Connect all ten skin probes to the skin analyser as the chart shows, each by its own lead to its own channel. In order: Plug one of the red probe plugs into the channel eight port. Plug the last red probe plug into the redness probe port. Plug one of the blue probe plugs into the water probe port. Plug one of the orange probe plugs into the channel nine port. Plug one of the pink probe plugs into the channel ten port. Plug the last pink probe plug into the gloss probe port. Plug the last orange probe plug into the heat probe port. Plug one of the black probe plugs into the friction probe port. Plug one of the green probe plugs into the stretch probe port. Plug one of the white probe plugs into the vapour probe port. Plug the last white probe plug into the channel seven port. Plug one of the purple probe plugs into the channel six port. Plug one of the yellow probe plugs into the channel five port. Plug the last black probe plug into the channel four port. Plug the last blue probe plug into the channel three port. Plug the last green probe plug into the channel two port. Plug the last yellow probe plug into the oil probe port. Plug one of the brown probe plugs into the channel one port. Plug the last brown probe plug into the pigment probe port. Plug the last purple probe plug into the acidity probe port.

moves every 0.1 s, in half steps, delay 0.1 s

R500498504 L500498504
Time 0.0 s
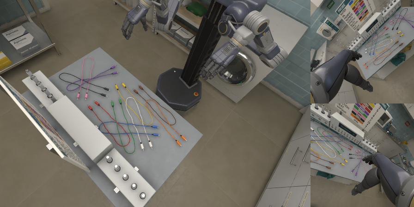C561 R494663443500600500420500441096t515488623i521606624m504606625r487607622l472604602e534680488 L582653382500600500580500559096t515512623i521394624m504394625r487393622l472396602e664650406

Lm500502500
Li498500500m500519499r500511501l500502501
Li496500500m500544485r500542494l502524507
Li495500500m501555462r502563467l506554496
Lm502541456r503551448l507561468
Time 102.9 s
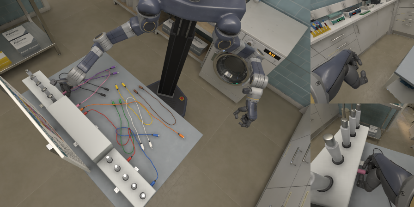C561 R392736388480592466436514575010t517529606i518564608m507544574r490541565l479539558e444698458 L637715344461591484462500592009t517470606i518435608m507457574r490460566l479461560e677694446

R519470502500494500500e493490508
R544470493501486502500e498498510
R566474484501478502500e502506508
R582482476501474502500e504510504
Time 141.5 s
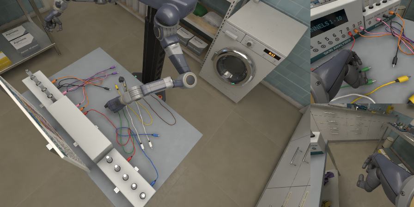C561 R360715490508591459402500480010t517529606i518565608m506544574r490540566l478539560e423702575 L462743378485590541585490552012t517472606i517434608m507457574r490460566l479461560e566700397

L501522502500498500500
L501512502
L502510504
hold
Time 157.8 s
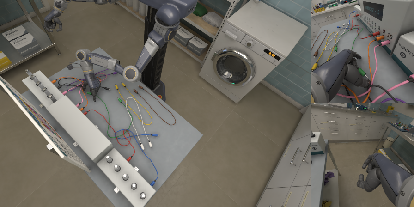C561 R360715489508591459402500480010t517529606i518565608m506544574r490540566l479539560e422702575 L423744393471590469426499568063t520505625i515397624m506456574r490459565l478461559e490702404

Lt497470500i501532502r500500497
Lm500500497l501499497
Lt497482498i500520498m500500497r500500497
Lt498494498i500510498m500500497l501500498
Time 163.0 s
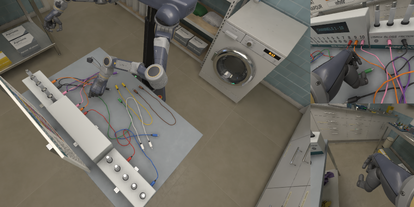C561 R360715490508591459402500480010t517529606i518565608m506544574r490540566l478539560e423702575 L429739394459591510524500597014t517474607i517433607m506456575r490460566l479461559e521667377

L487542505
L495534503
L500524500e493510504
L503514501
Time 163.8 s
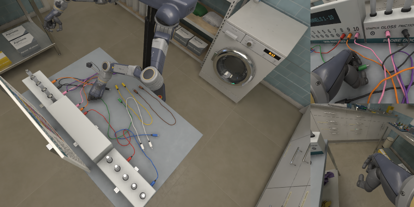C561 R360715490508591459402500480010t517529606i518565608m506544574r490540566l478539560e423702575 L426748394459591510524500597013t517473606i517433607m506456575r490460566l479461559e516674379

Lt500496501i500504501
hold
Li501505500
Lt500497500i501505500
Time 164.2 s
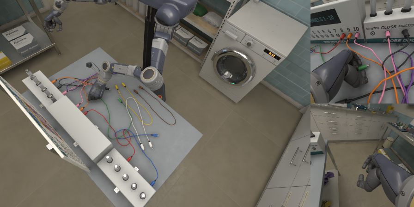C561 R360715490508591459402500480010t517529606i518565608m506544574r490540566l478539560e423702575 L426748394459591510524500597009t518470606i518436608m506456575r490460566l479461559e516674379

Li501505500
Li500505500
Lt499498500i500505500
Lt499497500i500505500
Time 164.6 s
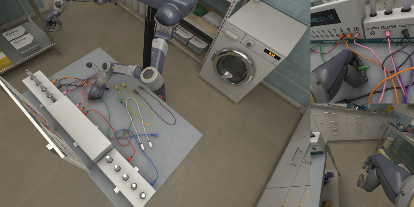C561 R360715490508591459402500480010t517529606i518565608m506544574r490540566l478539560e423702575 L426748394459591510524500597004t518468606i518442608m506456574r490460566l479461559e516674379

Lt499500500i500501500
Lt500495497i501504497m500500498r500499498l500500499
Lt501491495i502509494m500500497r500500497l500500497
Lt501489495i502510494m500500497r500500497l501500497
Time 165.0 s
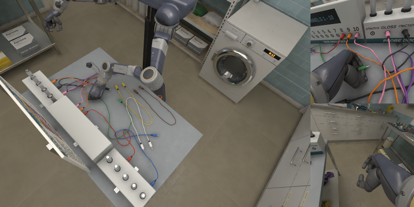C561 R360715490508591459402500480010t517529606i518565608m506544574r490540566l478539560e423702575 L426749394459591510524500597002t518466605i519443607m506456573r490460565l478460558e516675379

L503500501m500500497r500500497
L503492501t500489495i502511495m500500497r500500497l501499498
L503482501500498500500m500500497r500500497l500500498
L500470500500492500500t501492496i502509496m500500497r500500497l500500498
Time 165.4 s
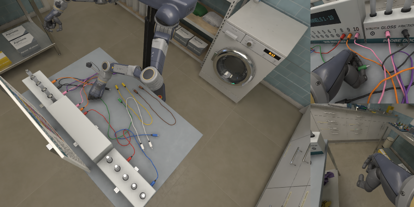C561 R360715490508591459402500480010t517529606i518565608m506544574r490540566l478539560e423702575 L426747394459591510524500597001t518466606i519443607m506456569r490460561l479460555e516674378

L496462497503486501500t500494498i501507498m500500497r500500497l500500498
L488454495503476501500t500495498i501506498m500500497l500499498e474480502
L485448492504468500500m500500497r500499498l500499498
L483448493504464500500t500494497i501507496m500500497l500499498
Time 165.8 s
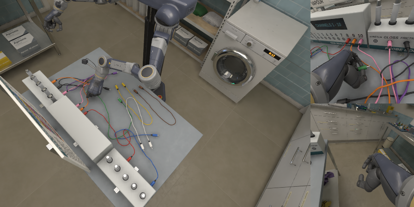C561 R360715490508591459402500480010t517529606i518565608m506544574r490540566l478539560e423702575 L423737393458590505507498600002t518466606i519443608m507456565r490460558l479459552e511671379

L483452493504464500500t501492496i501509495m500499498r500499499
L484458495504462500500t501491495i502510494r499499499l500499499
L483468493504462500500t501493497i502508496m500499499r499499499e452494520
L483482493504466500500t501495498i501506497e455498521
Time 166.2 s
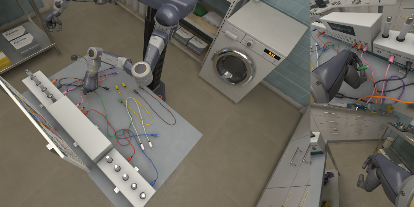C561 R360715490508591459402500480010t517529606i518565608m506544574r490540566l478539560e423702575 L420729391457590497482494598002t517466606i519443608m506455563r490459557l478458551e505670381

L485492492505466502500r500499499e459502521
L486498494504464503500
L483498493504464503500r500499499
L483500493504464503500
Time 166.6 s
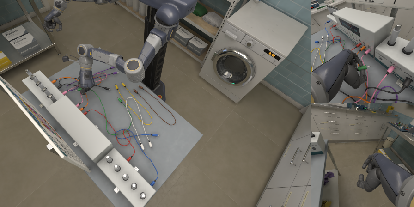C561 R360715490508591459402500480010t517529606i518565608m506544574r490540566l478539560e423702575 L415728389459590488454490588002t518466607i518443608m506455563r490458556l478458551e493671388

L485504492504464503500
L482510491504464503500
L482518491502468504500e463510532
L486528494501476502500e470510529
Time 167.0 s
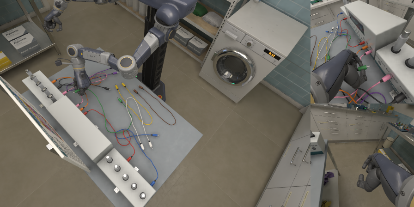C561 R360715490508591459402500480010t517529606i518565608m506544574r490540566l478539560e423702575 L411729387461590481434487574002t518466607i518443608m506455563r490457556l478458551e487673393

L490532494501486502500e480514522
L493526495501494502500e489514514
L496516496e491504509
Le494502505
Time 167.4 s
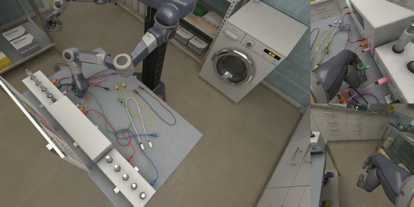C561 R360715490508591459402500480010t517529606i518565608m506544574r490540566l478539560e423702575 L408736386462590478428486568002t518466607i518443608m506455563r490457556l478458551e482676397

L502500499
hold
hold
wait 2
L493498490502488499500
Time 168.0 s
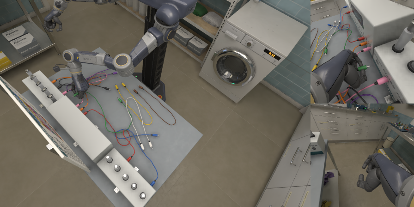C561 R360715490508591459402500480010t517529606i518565608m506544574r490540566l478539560e423702575 L408736385462590478428486568002t518466607i518443608m506455563r490457556l478458551e481676398

L485496479504480498500
L483496480502486499500
L487498484t500494497
L492498488
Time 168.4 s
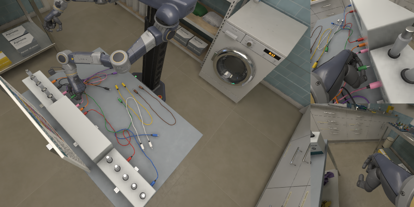C561 R360715490508591459402500480010t517529606i518565608m506544574r490540566l478539560e423702575 L404736381465591476421486560002t518466607i518443608m506455563r490457556l478458551e476675403

L495498489
L495498491500498500500t501494497
L496498493500496500500
hold
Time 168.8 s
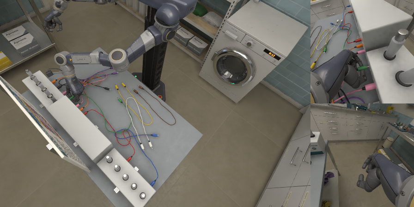C561 R360715490508591459402500480010t517529606i518565608m506544574r490540566l478539560e423702575 L403736379466591475420486559002t517466606i518443608m506455563r490457556l478458551e475675405

Lt502493496i502507496
Lt502492496i502508496
L501498497t502491495i502510495
L498498496t502488493i501513493
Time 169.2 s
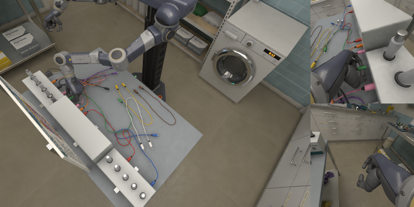C561 R360715490508591459402500480010t517529606i518565608m506544574r490540566l478539560e423702575 L403736379466591475420486559002t517466606i519443608m506455563r490457556l478458551e475675405

L497498495500494500500t503481489i503518488m500500501
L494498492500490500500t504480487i501520486
L490496494498488501500t505479488
L495496494498486501500i503520486m500500499
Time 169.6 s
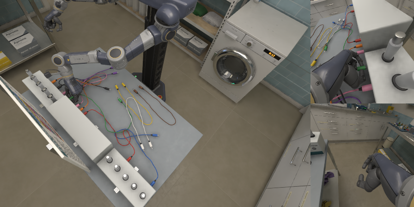C561 R360715490508591459402500480010t517529606i518565608m506544574r490540566l478539560e423702575 L402736378467591473417486555001t514465606i520443608m506455563r490457556l478458551e472675408

L497496490498488501500
L496496488500490500500
L494496488500492500500
L494496488499492503500
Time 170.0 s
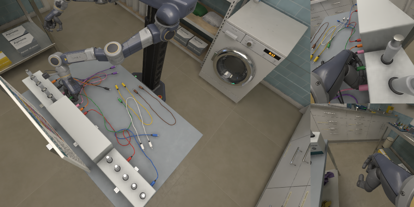C561 R360715490508591459402500480010t517529606i518565608m506544574r490540566l478539560e423702575 L401736378470591471413487547000t512465605i518443608m507455562r490457556l478458551e468675414

L493496486
L493496486498498501500
hold
hold
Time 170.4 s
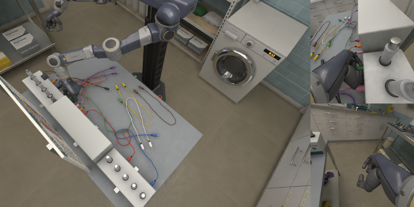C561 R360715490508591459402500480010t517529606i518565608m506544574r490540566l478539560e423702575 L400736377471591469411486544000t511464605i518443608m507455562r490457556l478458551e465674421

L500498496501504502500
L504498498501510502500
L508498503500518500500
L512498505500520500500
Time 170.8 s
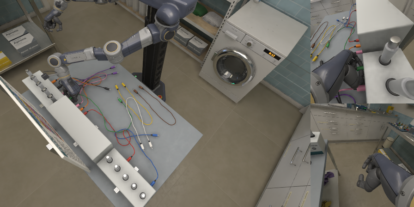C561 R360715490508591459402500480010t517529606i518565608m506544574r490540566l478539560e423702575 L400736377469590471414486549000t513465606i518443608m507455562r490457556l478458551e467674416

L509498504500512500500
hold
Lt505480488i504519487r500499500
hold
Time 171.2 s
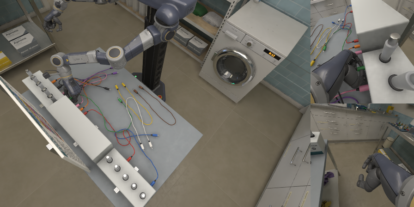C561 R360715490508591459402500480010t517529606i518565608m506544574r490540566l479539560e423702575 L401736377467590473418486555001t514465606i519444608m507455562r490457556l478458551e472675409

R506498499t500497500i499502500 L506498504t504483491i503516490
R514500488 Lt502494497i501506497r500501500
R527502473500498500500 Lt500501500i499500500
R547506451500496500500i500501500 Lt500502500i499498500
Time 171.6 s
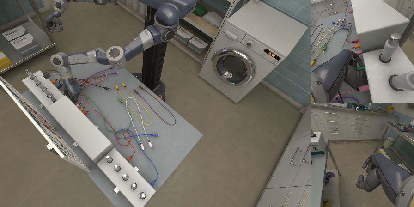C561 R362715487509591459402500479014t517527606i517567608m506544574r490540566l478539560e422703574 L401736377467590473418486555002t515466607i519443609m507455562r490458556l478458551e472675409

R565510433500494500500e480514474 Lt500503500i499497500
R571510424500494500500e472514467 L505498502t500504499i500496499
R574510420500494500500e465516457 L505492502500502500500t501506501i499493499m500501505r500501504l500502504
R576512419500494500500e462518447 L511480499t502503500i499495499m500502507l500501503
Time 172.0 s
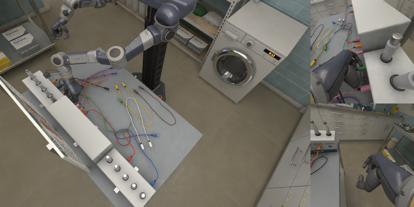C561 R375718473510591459403500476014t517526606i517568608m506544574r490540566l478539560e419706570 L402736378467591474418486555008t515470606i518439608m507455563r490458556l478458551e472675408

R576512419500494500500e460518439 L521470496500504500500t502500500m500502508r500501507l501502506e519482468
R576510419500494500500e458516431 L545466491500512500500t502498499m500500506r500501505l500500503
R576510419500494500500e459514424 L571468484499520498500m500499505r500501505l500500503
R576510419500494500500e464512415 L591474476496526497500r500500502l500500502
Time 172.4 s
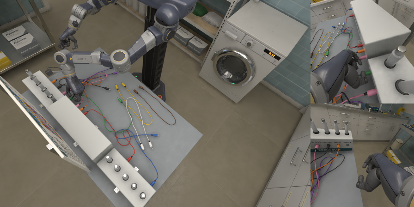C561 R393721453512591460404500471014t517526606i517568608m506544574r490540566l479539560e409710552 L410729376465591476423487563010t517471606i517435608m507457572r490460564l478460557e483672395

R576512421500494500500e467512409 L605480473496530497500r500500502
R576512421500494500500e474510404 L610484473496532497500
R575512422500494500500e481506400 L608486474498532496500l501500501
R571510424500494500500e486502402 L603486477498532496500i500501500
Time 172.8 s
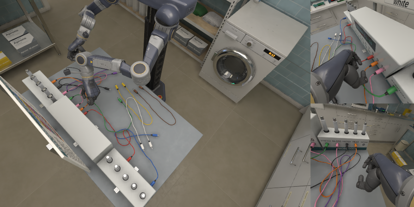C561 R409724436514591460406500467014t517526606i517568608m506544574r490540566l478539560e403712531 L433725370462591482440490579010t517470606i517435608m507456574r490460566l478460559e509669380

R568510427498494501500e494500404 L598486477496532497500l500501501
R570510426498494501500e500496403 L600484476497532499500l500501501
R573512423500494500500e508492402 L605484473497532499500
R575512422500492500500e516490402 L608484474496532500500
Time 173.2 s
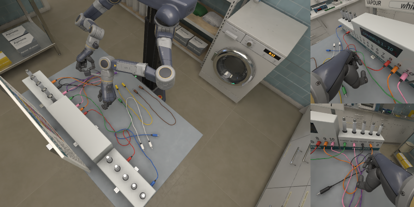C561 R424726419516591461407500463014t517526606i517568608m506544574r490540566l479539560e403711510 L455722365459591490461493592010t517471606i518436608m507456574r490460566l479461560e540665376

R573512423498492501500e521488409 L606484475495532498500
R568512427498494501500e526486415 L606484475496532497500
R563512434498496501500e530486426 L606484475497532499500
R544510455497496499500e522490451 L605482476496532500500
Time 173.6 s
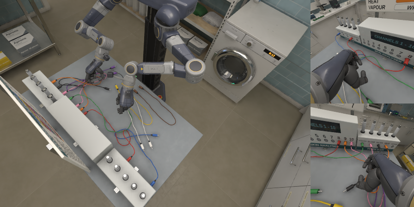C561 R438729404517591462409500459014t517526606i517568608m506544574r490540566l479539560e407709495 L475720360459591496482496598010t517471606i518436608m507456574r490460566l479461560e565660383

R526506476 L605482476496532500500
R509502491 L601484478496532502500e589448601
R502498499500500500500 L593484480496530502500
L569486485496522502500
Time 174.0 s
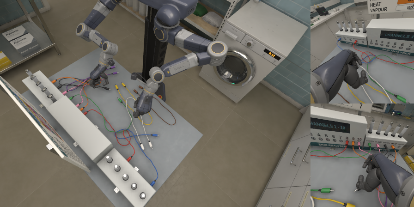C561 R443730399518591462409500458014t517526606i517568608m506544574r490540566l479539560e410707487 L500716354458591505508499600010t517471606i518436608m507456574r490460566l479461560e593647409

L542490490498514501500
L520496495
L506498499497502499500
hold
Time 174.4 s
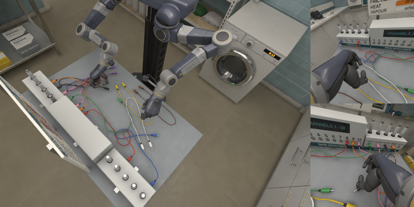C561 R443730398518591462409500458014t517526606i517568608m506544574r490540566l479539560e410707487 L506715352458591506514500599010t517471606i518436608m507456574r490460566l479461560e595642414

L499498503500500500500
L499498503
hold
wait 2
R497498504 L498498505
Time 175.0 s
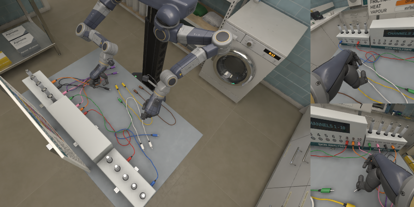C561 R443730398518591462409500458014t517526606i517568608m506544574r490540566l479539560e410707487 L506715352458591506514500599010t517471606i518436608m507456574r490460566l479461560e595642414

hold
R498500505
hold
hold
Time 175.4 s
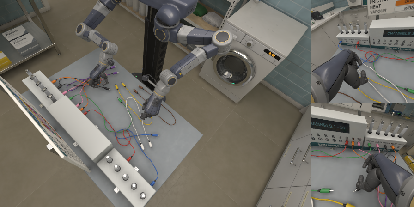C561 R443730399518591462409500458014t517526606i517568608m506544574r490540566l479539560e410708488 L506715353458591506514500599010t517471606i518436608m507456574r490460566l479461560e595643414

hold
L499498503e502508499
Le511528504
Le511544504
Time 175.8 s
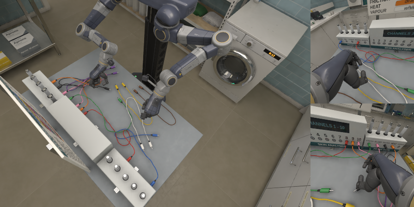C561 R443730399518591462409500458014t517526606i517568608m506544574r490540566l479539560e410708488 L506715353458591506514500599010t517471606i518436608m507456574r490460566l479461560e596643414

Le508538503
R501498502
hold
hold
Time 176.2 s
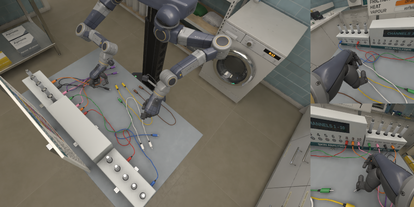C561 R443730399518591462409500458014t517526606i517568608m506544574r490540566l479539560e410708487 L506715353458591506514500599010t517471606i518436608m507456574r490460566l479461560e597650415

hold
B501505500
B502513500
B503522500
B504530500
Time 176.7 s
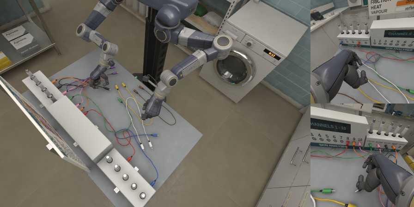C561 R444730397518591462409500458014t517526606i517568608m506544574r490540566l478539560e411708485 L507714351458591506514500599010t517471606i518436608m507456574r490460566l479461560e599650412

B505537500
B507544500
B508550501
B508554501
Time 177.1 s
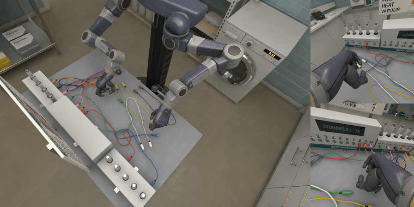C561 R456730382518591462409500458014t517526606i517568608m506544574r490540566l478539560e421708473 L519715336458591506514500599010t517471606i518436608m507456574r490460566l479461560e609650400

B508558500
B509560500
B509562501
B509562501
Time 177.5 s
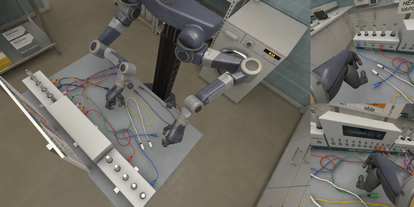C561 R472730362518591462409500457014t517526606i517568608m506544574r490540566l479539560e437708453 L535715316458591506514500599010t517471606i518436608m507456574r490460566l479461560e625650380

B509561500
B508558500
B508555500
B507550501
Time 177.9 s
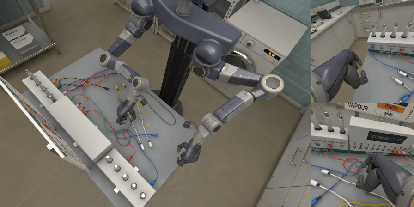C561 R489730340518591462410500457014t517526606i517568608m506544574r490540566l479539560e454708432 L552715295458591506514500599010t517471606i518436608m507456574r490460566l479461560e641650359

B506545501
B506538500
B505531500
B503523500
